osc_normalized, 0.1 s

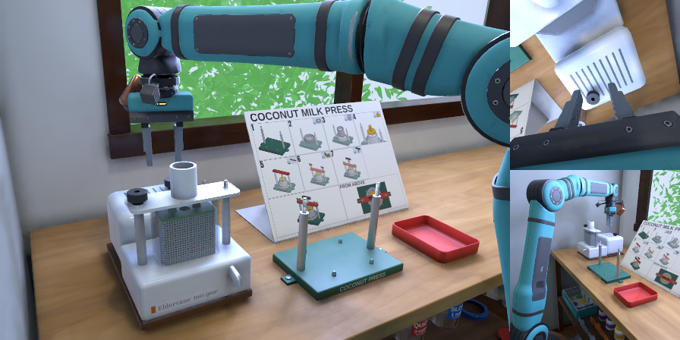R 682 336 1031, 0 0 -100, 25 97 0, 42. Camera -53 550 1265, 83 -46 -32, -48 -88 2

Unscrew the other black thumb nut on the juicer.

[-0.093, 0.057, 0.027, -0.001, -0.001, -0.296, 0.23]
